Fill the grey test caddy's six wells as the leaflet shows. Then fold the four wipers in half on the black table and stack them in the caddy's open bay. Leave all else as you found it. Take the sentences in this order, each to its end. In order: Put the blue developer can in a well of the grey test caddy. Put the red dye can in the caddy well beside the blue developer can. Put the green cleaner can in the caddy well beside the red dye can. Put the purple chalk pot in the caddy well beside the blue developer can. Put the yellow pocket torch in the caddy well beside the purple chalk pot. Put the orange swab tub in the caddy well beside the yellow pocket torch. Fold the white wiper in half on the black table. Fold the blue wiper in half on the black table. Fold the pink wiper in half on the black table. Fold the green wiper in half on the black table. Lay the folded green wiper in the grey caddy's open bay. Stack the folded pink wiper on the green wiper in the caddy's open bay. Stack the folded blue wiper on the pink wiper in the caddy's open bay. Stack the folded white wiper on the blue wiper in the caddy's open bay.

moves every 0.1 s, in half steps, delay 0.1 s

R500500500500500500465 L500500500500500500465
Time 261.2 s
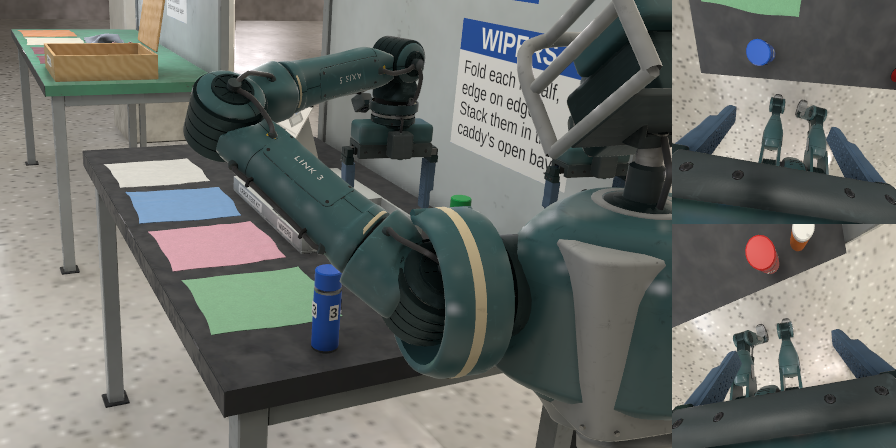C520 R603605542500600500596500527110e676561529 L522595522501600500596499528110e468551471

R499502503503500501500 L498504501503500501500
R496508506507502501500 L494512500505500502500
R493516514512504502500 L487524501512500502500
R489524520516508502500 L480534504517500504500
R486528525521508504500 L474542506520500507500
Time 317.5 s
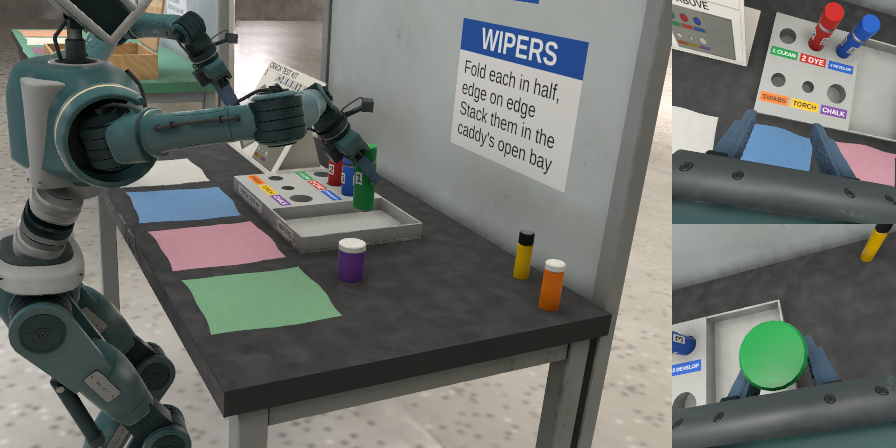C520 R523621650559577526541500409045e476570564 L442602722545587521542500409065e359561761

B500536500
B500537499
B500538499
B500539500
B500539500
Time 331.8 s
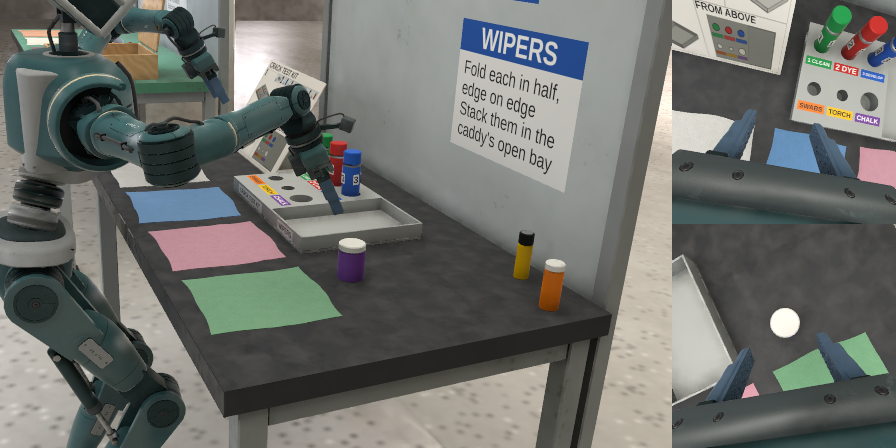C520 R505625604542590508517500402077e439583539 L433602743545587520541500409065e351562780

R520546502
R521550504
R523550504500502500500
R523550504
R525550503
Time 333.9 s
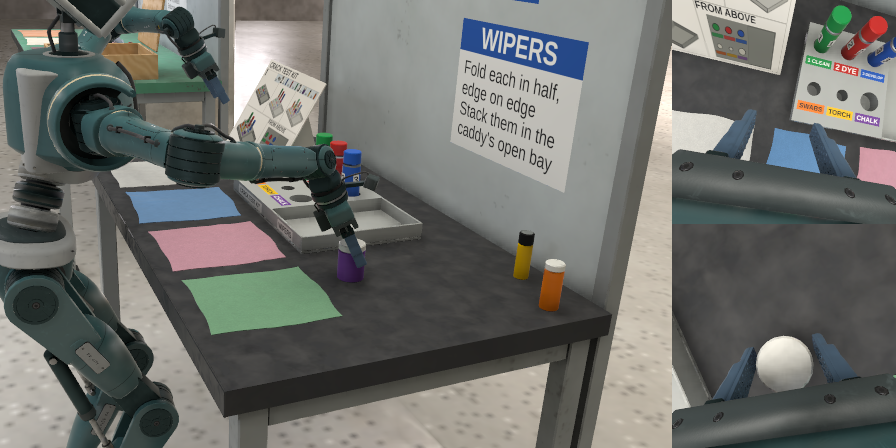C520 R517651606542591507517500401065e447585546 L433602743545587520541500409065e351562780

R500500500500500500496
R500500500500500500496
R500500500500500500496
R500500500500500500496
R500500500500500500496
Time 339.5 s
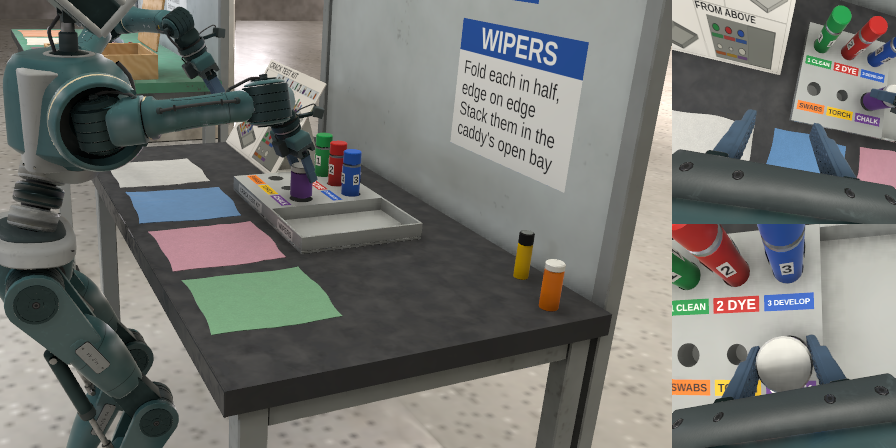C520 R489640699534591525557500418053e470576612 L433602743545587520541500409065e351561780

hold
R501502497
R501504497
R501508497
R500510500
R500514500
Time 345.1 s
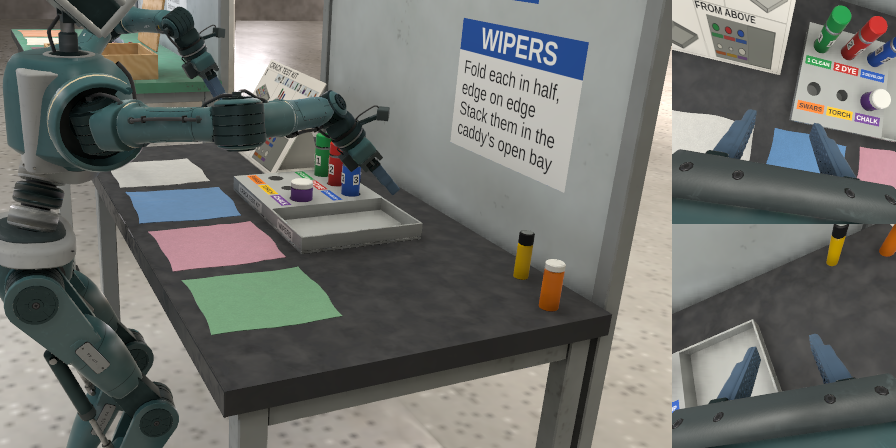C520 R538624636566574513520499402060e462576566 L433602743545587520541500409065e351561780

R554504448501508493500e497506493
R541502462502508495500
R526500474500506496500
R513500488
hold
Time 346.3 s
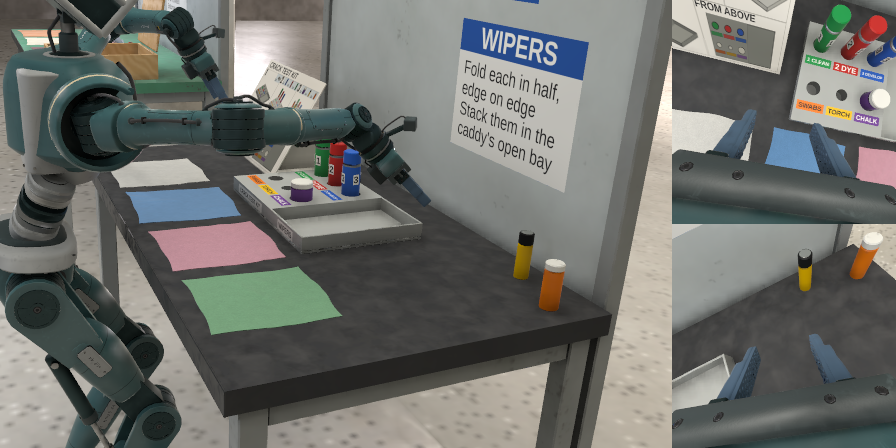C520 R551625624570571510514499401060e463577563 L433602740545587521543500409065e350562776

B497474513
B496470514
B496467516
B496465518
B496465518
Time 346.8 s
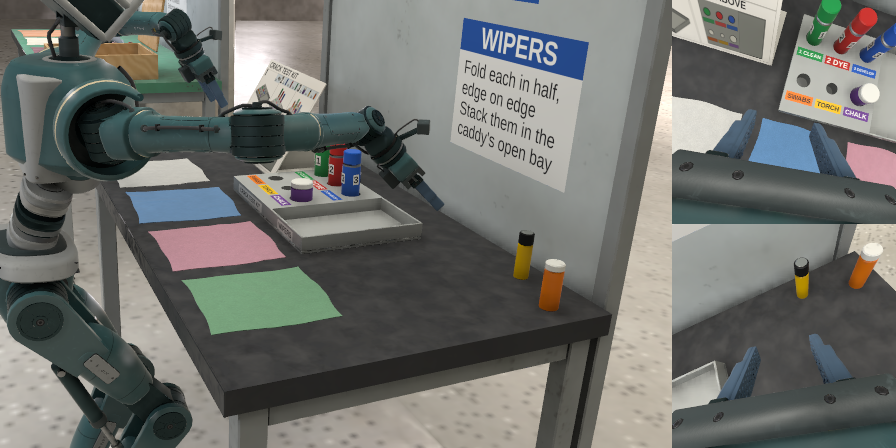C520 R556625620569571513519499402060e471577555 L433602730544587523547500412065e348562764

B496466517
B496468516
B497471514
B497475512
B498480510
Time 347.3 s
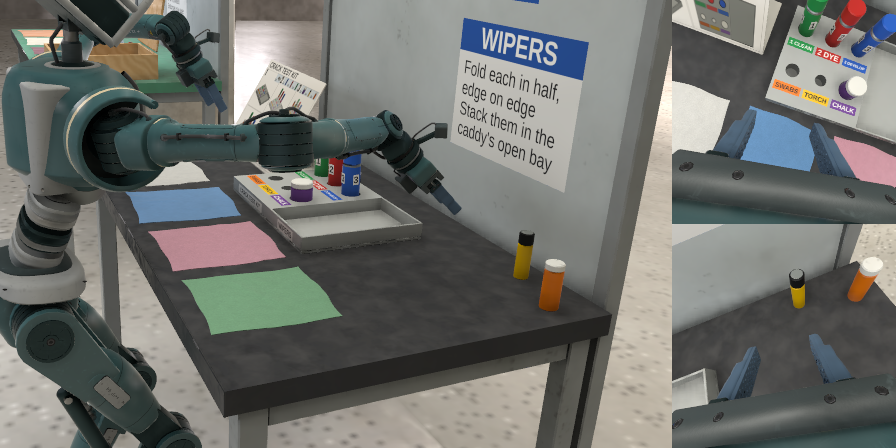C520 R564625615568571518525500403060e484577544 L434602717542587526553500415065e347562743

B498486507
B499493504
hold
B500500501
B500499501
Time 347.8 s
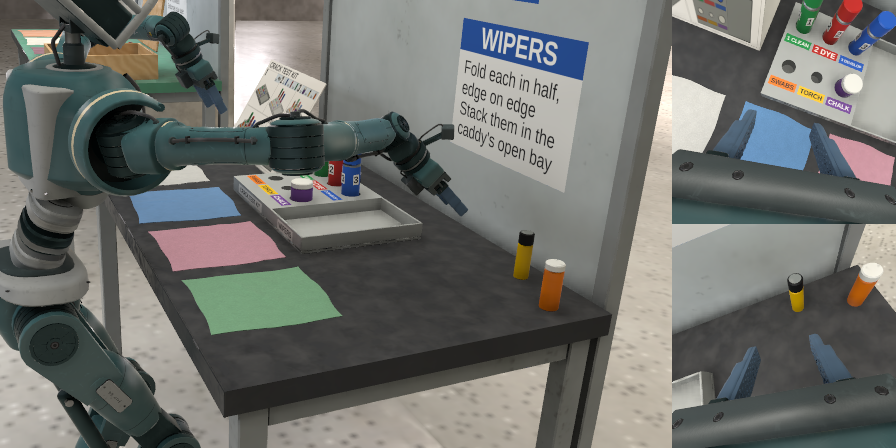C520 R566625614568571519527499404060e487577542 L433602714542587527554500416065e347562739

B500497501
B499496501
B499495502
B499494503
B499494503
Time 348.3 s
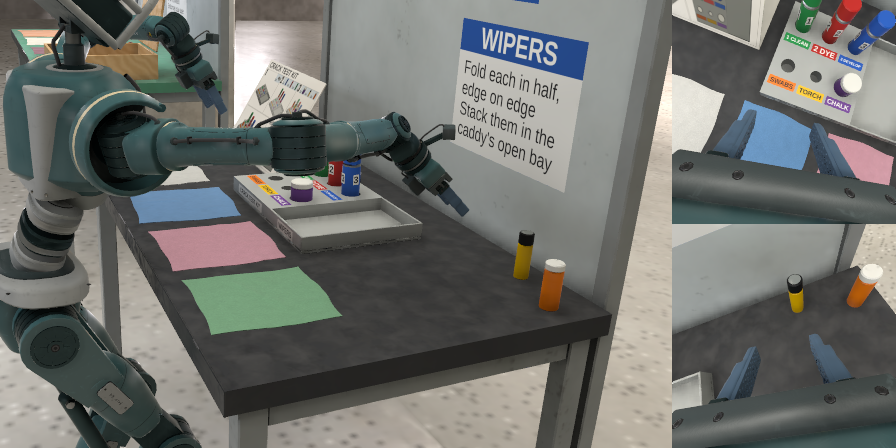C520 R566625614568571519527499404060e488577541 L434602713542587527554500416065e347562738

B499493503
B499492504
B499492505
B499492505
B499491504
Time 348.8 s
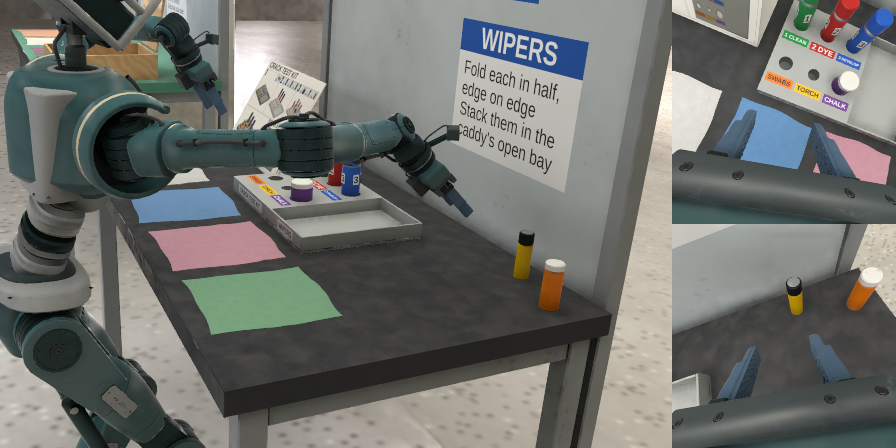C520 R568625613568571520529499404060e491577539 L434602710541587528556500417065e347562733

B499490504
B499490505
B499490505
B499489505
B499489505
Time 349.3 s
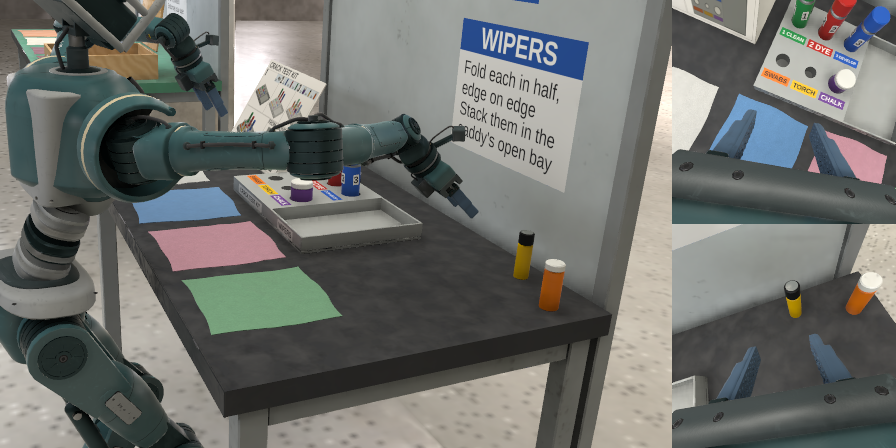C520 R570625611567571521531499405060e494577537 L434602706541587528557500418065e347562729

B498489506
B498489506
B499490505
B499490505
B499490505
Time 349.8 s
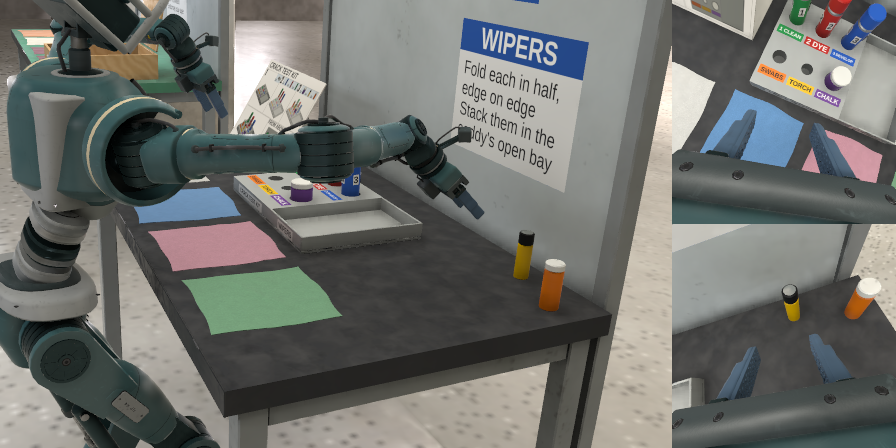C520 R573625610567571523533499405060e499577533 L435602702540587529559500419065e347562722

B499490505
B499491505
B498491504
B499492504
B499493504
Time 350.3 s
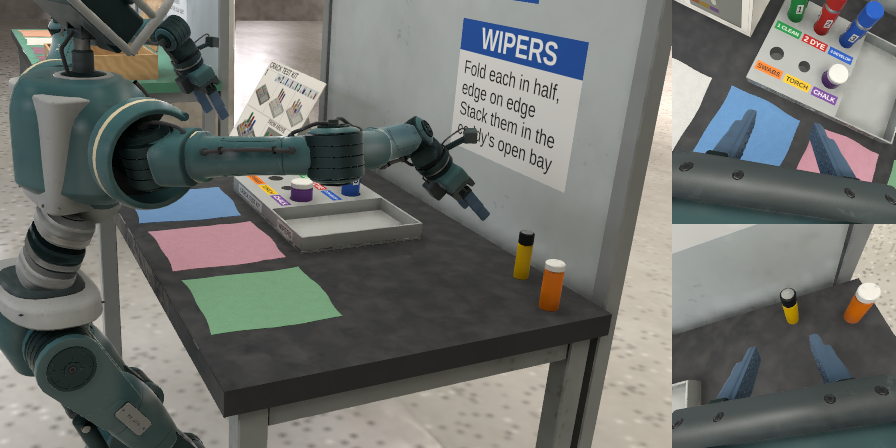C520 R575625609567571524534499406060e502577531 L436602698540587530560500420065e347562717

B499493504
B499494503
B499495502
B500496502
B500496502
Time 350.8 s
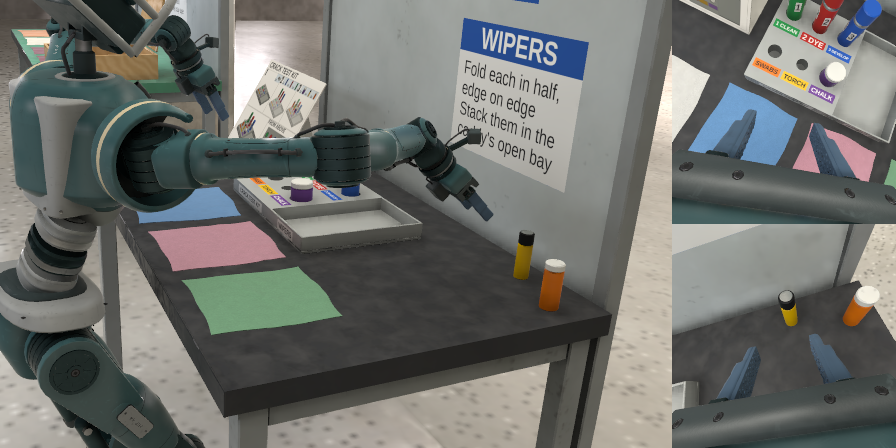C520 R577625608566571525535499406060e505577529 L436602696540587530561500421065e348562713

B500497501
hold
hold
hold
hold
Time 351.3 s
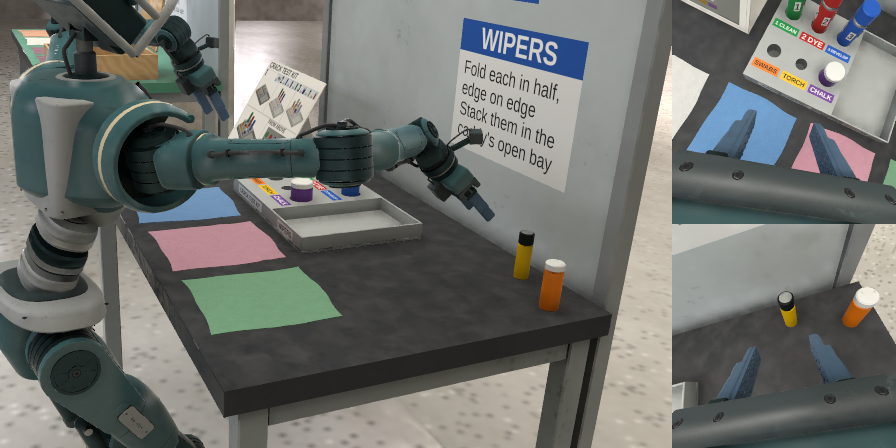C520 R577625608566571525536499407060e505577529 L436602695539587530561500421065e348562713

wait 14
R507504501500500500496
R516512502501500497500
R526520505502498495497
R535528507502498495500
R542530507502498495500
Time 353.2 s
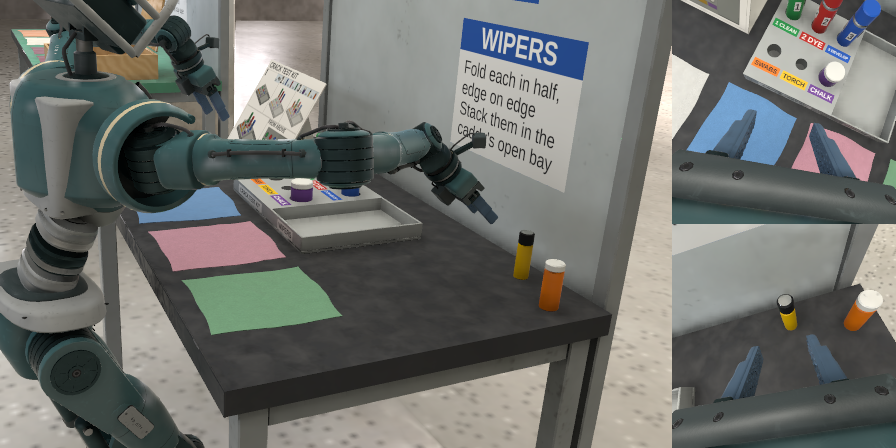C520 R581628609568569526536500407054e506579532 L436602695540587530561500421065e348562713

R544532508503498492500
R545534510503498492500
R545534510503498492500
R544534512504498494500
R544534512
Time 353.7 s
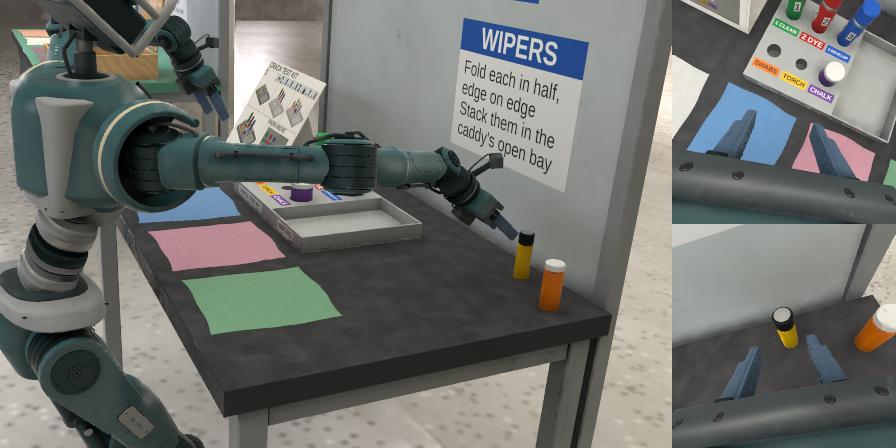C520 R593637611571564529538500408054e508585540 L436602695540587530561500421065e348562713

R543534515501500497500
R541534516
R538534515
R534530514500500500500
R527522513
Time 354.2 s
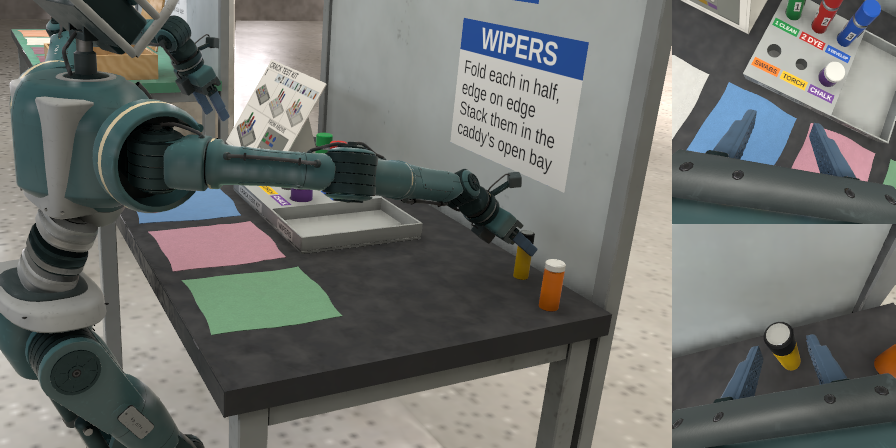C520 R604647615572563530538500408054e509593555 L436602695539587530561500421065e348562713

R518514508
R508508503
hold
R500500500
hold
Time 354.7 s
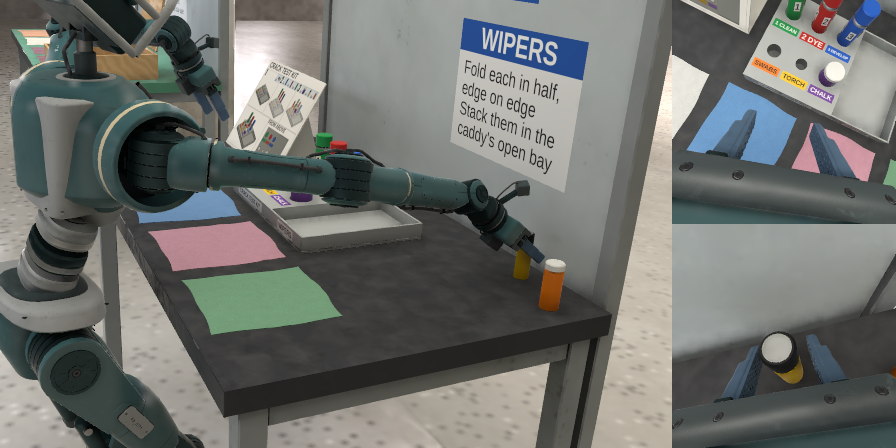C520 R608649616572563530538500408054e508596560 L436602695540587530561500421065e348562713

R500500500500500500495
hold
R500500500500500500495
hold
R500500500500500500495
hold
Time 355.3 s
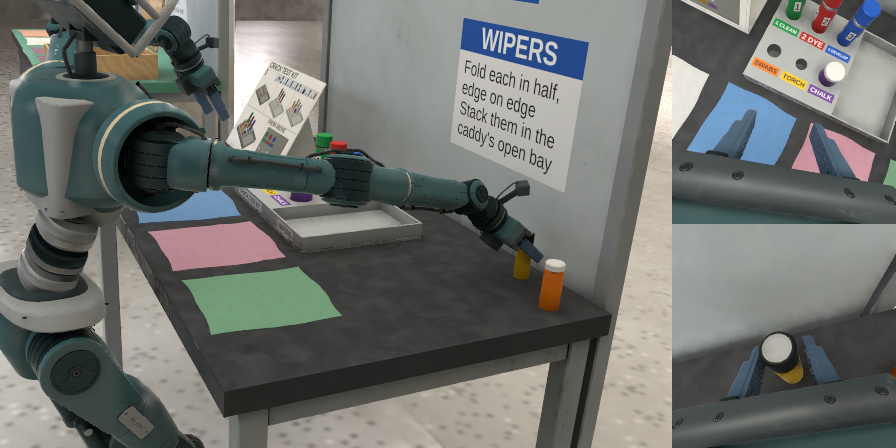C520 R608649616572563530538500408042e508596560 L436602695539587530561500421065e348562713

R500500500500500500495
hold
R500500500500500500495
hold
R500500500500500500495
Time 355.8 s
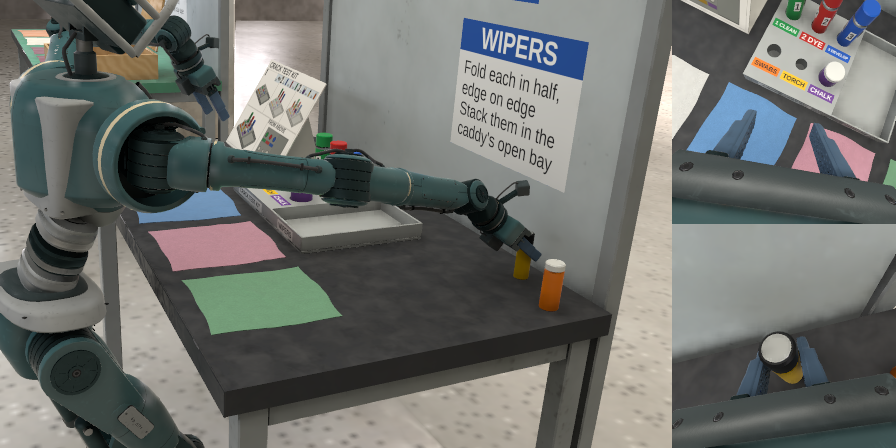C520 R608649616572563530538500408031e508596560 L436602695540587530561500421065e348562713

hold
hold
hold
R497488499
R495474498
R492454497
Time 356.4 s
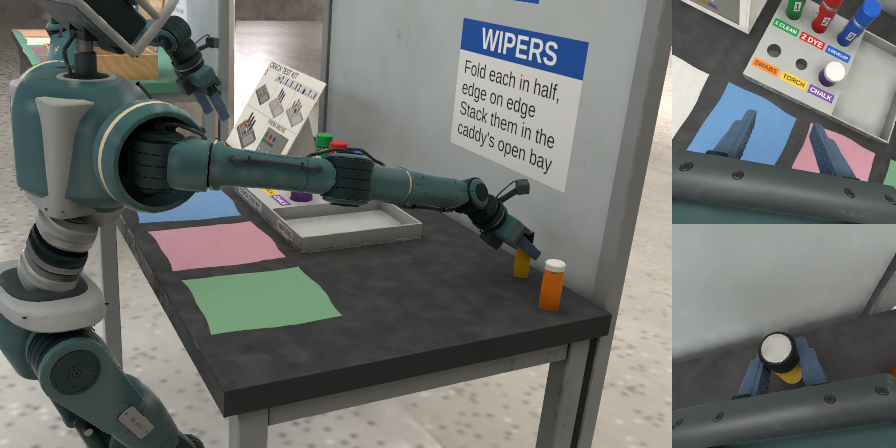C520 R607647616572563530538500408030e508594558 L436602696539587530561500421065e348562713

R488440496
R474440500500498500500
R458452502500496500500
R441468509500494500500
R428482514500494500500
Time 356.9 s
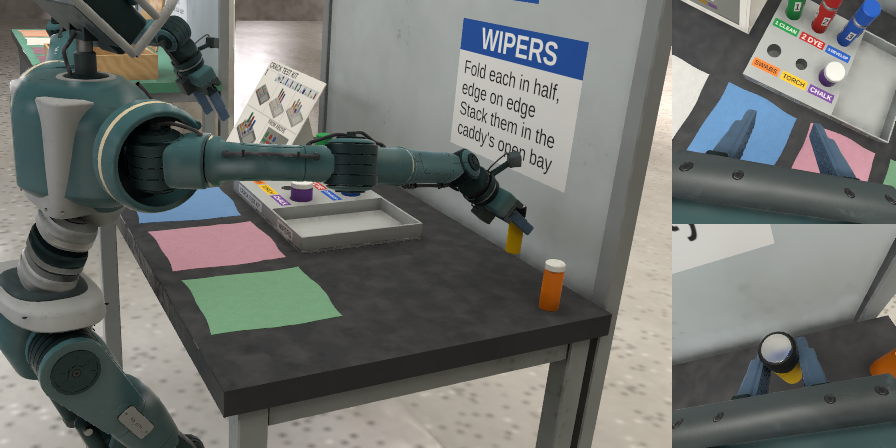C520 R598634617571563532541500409030e509584546 L436602695539587530561500421065e348562713

R422490516500494500500
R420492515500492500500e495482461
R420492515498492501500
R421492517498492501500
R419494518501492502500
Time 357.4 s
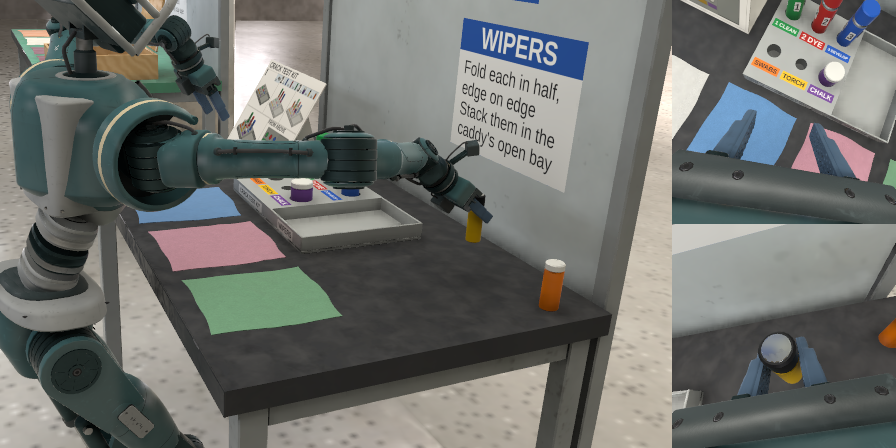C520 R576631621569563536547499412030e507580535 L436602695539587530561500421065e348561713

R421492517501492502500
R421490517500492500500
R419492518500492500500
R421492517500492500500
R421492517500492500500
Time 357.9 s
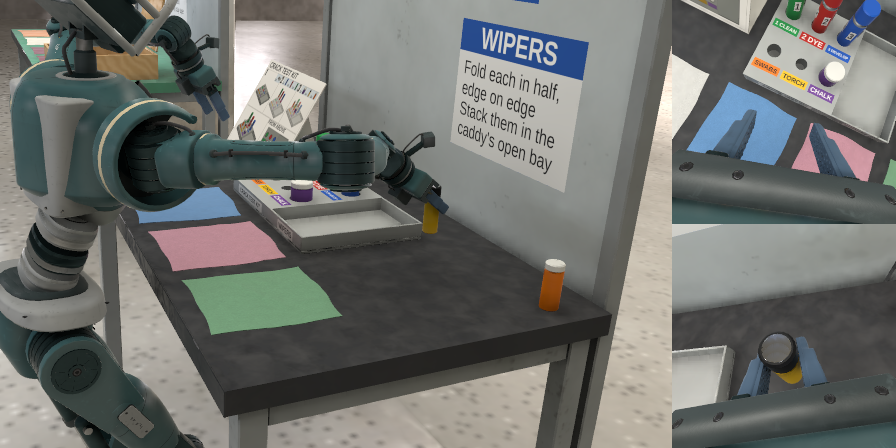C520 R555629626566563541553500415030e506579531 L436602695539587530561500421065e348561713

R421492517498494501500
R420492515498494501500e500488504
R419492518500492500500e500488511
R419492518500492500500e502490514
R421492517500492500500
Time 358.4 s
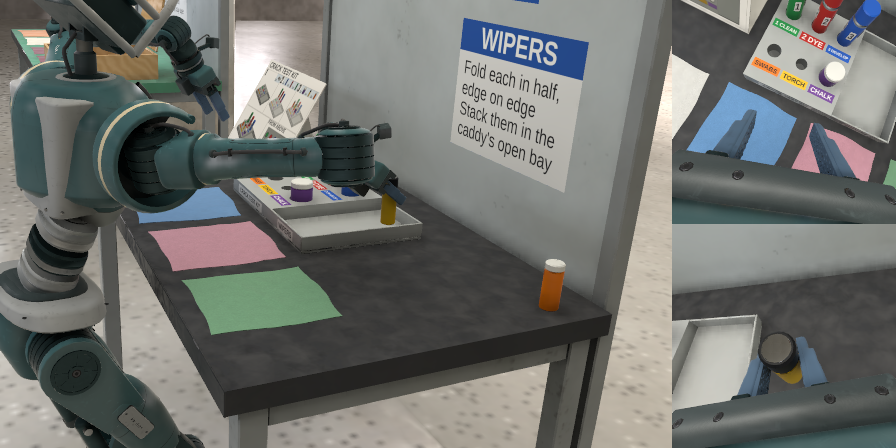C520 R533626631563563546559500419030e506577532 L436602696539587530561500421065e348562713

R422492516500492500500
R426492515500494500500
R432494513500494500500
R448496510498494501500
R466496507
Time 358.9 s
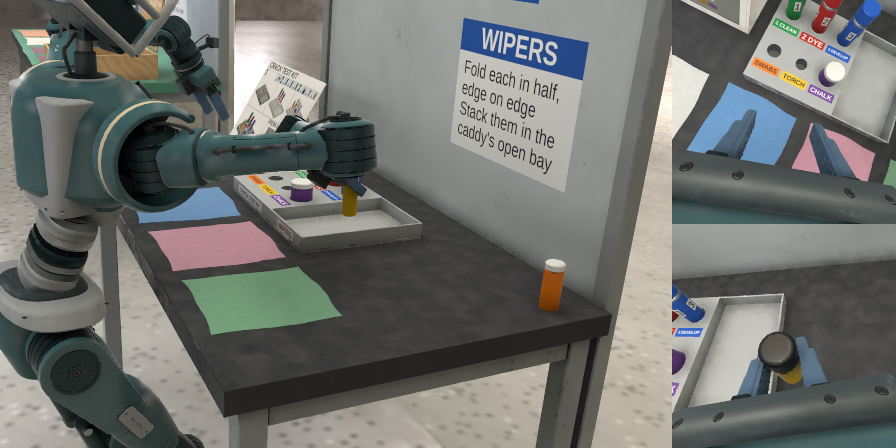C520 R515624634561563549563500422030e507576537 L436602696539587530561500421065e348562713

R484498504500498500500
R494500502
hold
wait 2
B500503499
B501506498
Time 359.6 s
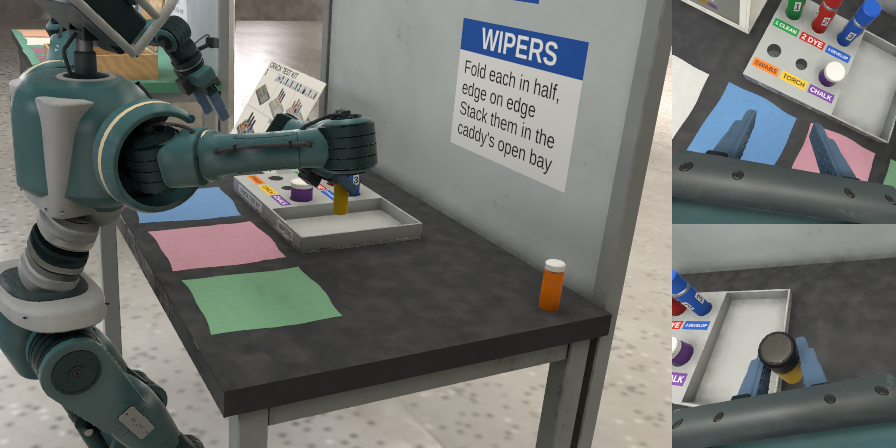C520 R512624635560563550564500423030e507575540 L436602696539587530561500421065e348562713

B501509497
B501512497
B501515496
B502518494
B502521493
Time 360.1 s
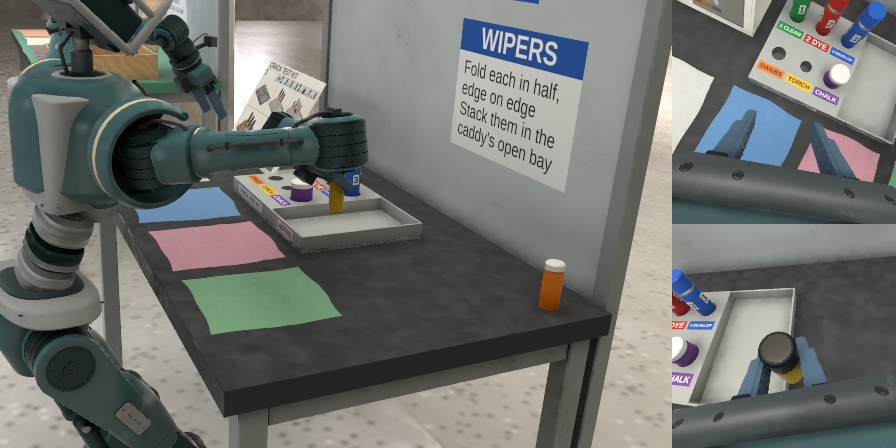C520 R509624639561563549563500422030e502575544 L434602701540587530560500420065e346562720

B502524493
B502526493
B503528492
B503530491
B503532490
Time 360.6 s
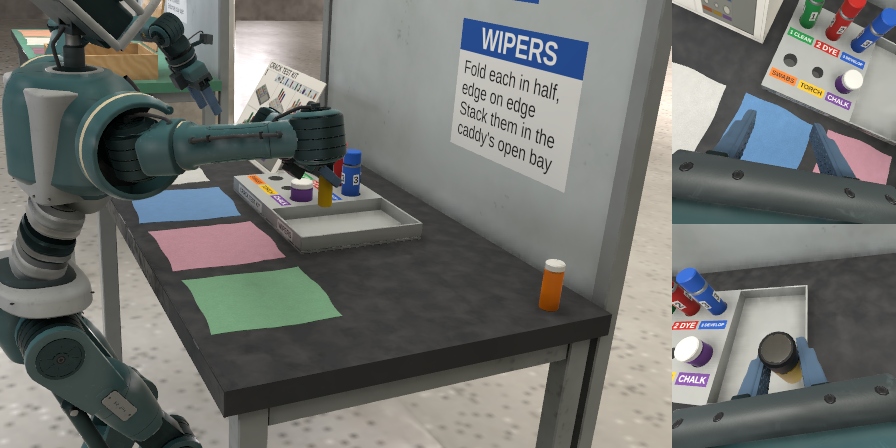C520 R503624648562563547561500420030e493575553 L430602712541587529558500418065e342562733

B503534490
B504535489
B504537489
B504538489
B503538488
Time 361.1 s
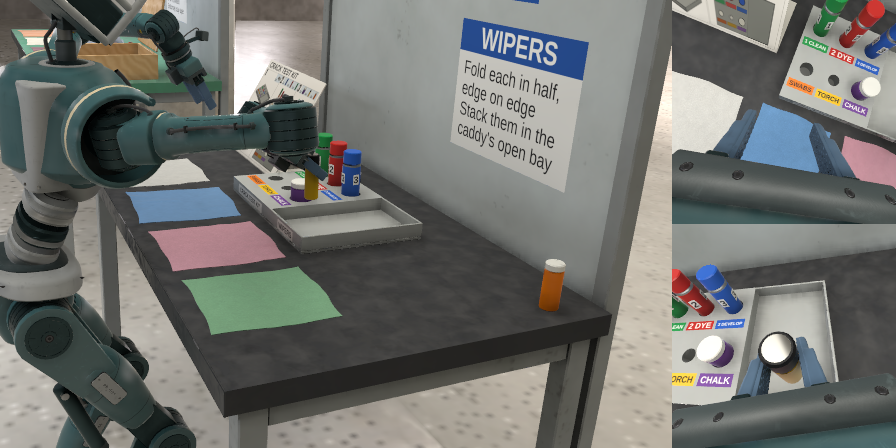C520 R496624658564563545558500418030e484575562 L425602725542587527555500416065e339562748

B504539488
B504539488
B504540488
B504539488
B504539489
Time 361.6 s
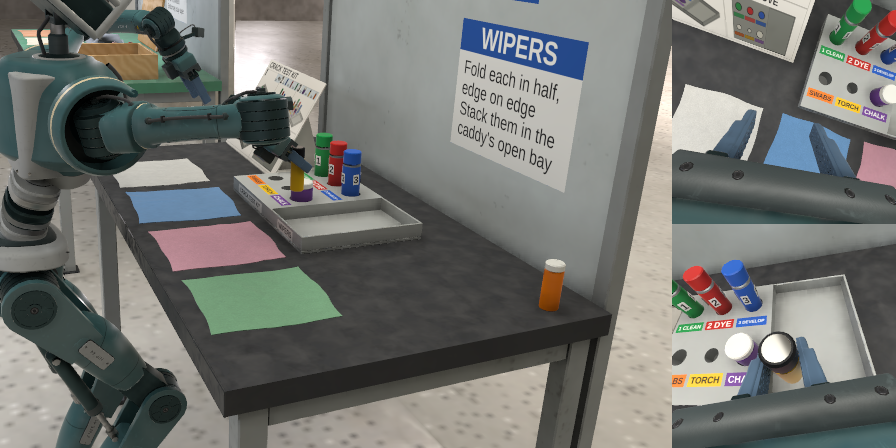C520 R487624673566563541553500415030e469575579 L420602743543587525550500414065e334562772

B504538489
B503537489
B503536489
B503535489
B504534490
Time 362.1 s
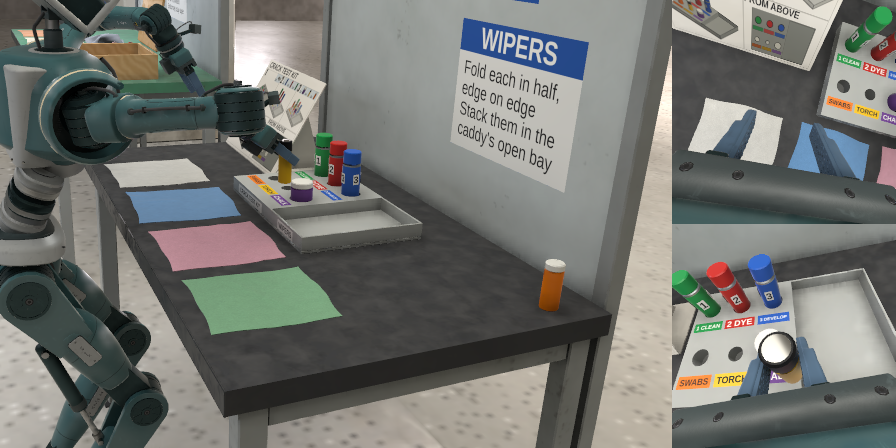C520 R479624686568563539550500413030e458575593 L415602759544587523547500412065e331562791

B503532491
B503529491
B503527491
B502525492
B502523493
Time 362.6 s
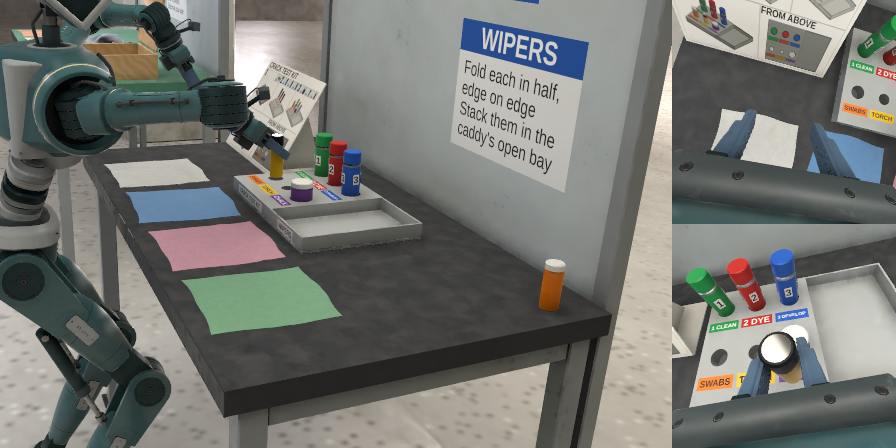C520 R474624696569563536547500412030e450575604 L413602771545587522544500410065e330562806

B502520494
B502517495
B501514496
B501511497
B501508498
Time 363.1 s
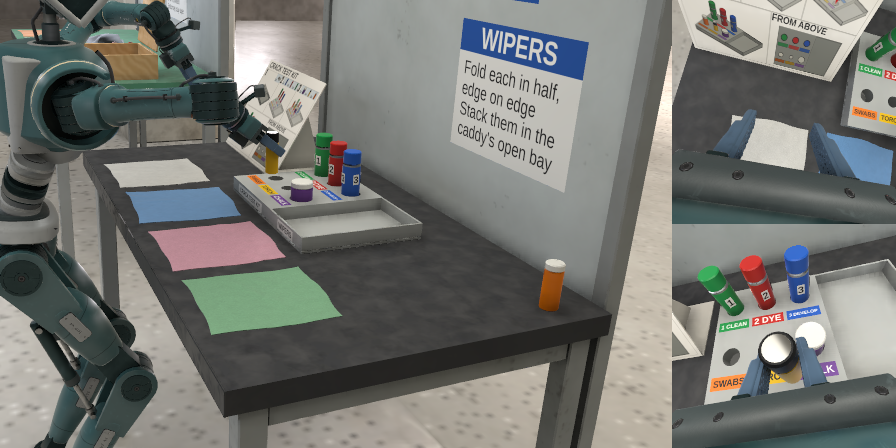C520 R472624702570563535545500411030e446575610 L411602778545587521542500409065e329562815

B500505499
hold
hold
hold
hold
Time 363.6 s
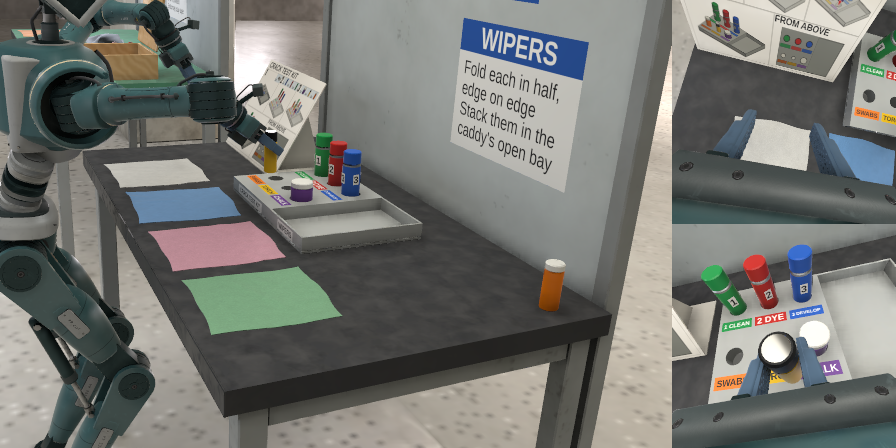C520 R471624703570563535545500411030e445575611 L411602779545587521542500409065e329562816

hold
hold
R502502506
R507504512
R510508520
R513510527
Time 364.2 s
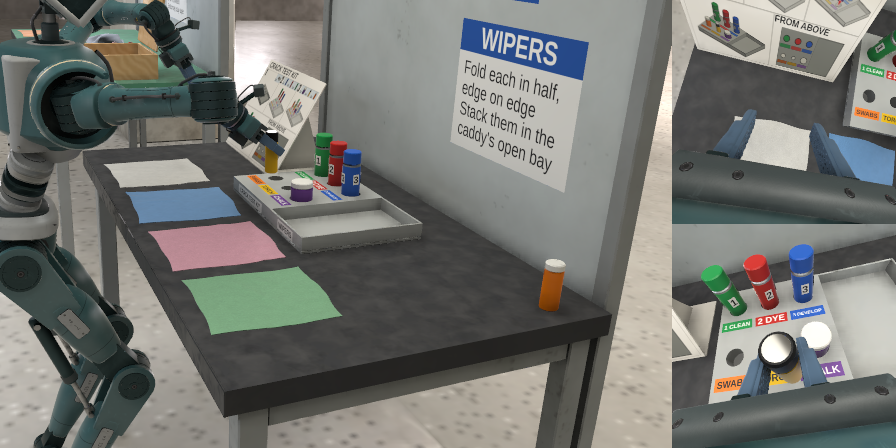C520 R472625705570563535545500411030e446575614 L411602779545587521542500409065e329562816

R517512532
R520512533
R518512534
R518512534
R519516531
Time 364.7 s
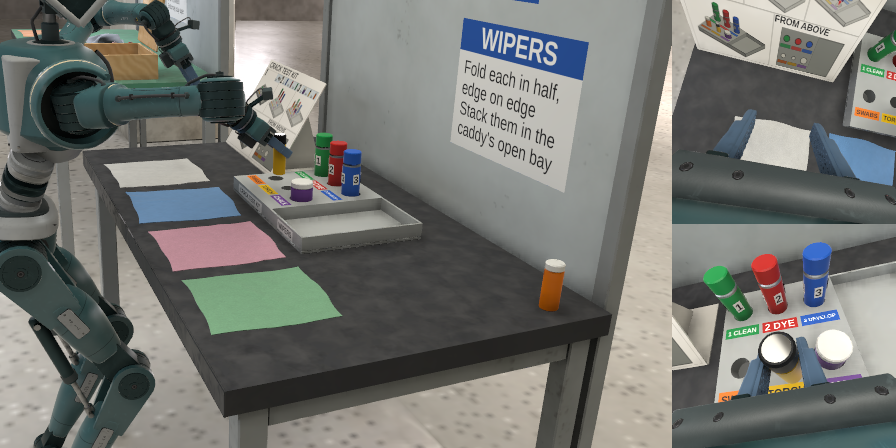C520 R477628713570563535545500411030e449577623 L411602779545587521542500409065e329562816

R517522526
R515526516
R513526510
R509522505
R505516502
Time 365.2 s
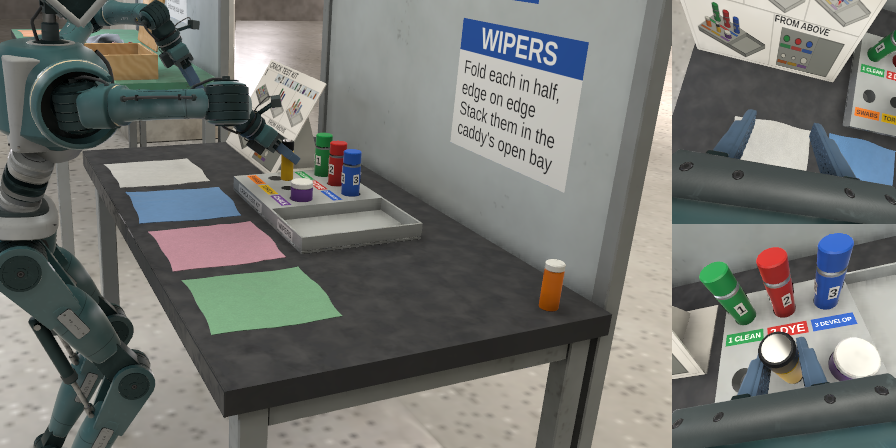C520 R481634718569563535545500411030e450580627 L411602779545587521542500409065e329562816

R503508501
hold
hold
R498502501
R498504501
R499508498
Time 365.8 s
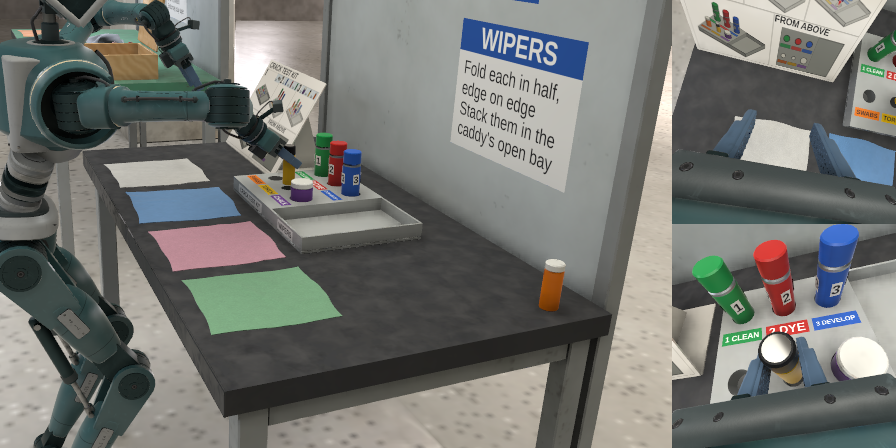C520 R482637719570563535545500411030e450582628 L411602779545587521542500409065e329562816

R499512498
R500514500
R501514502
R500514500
R500514500
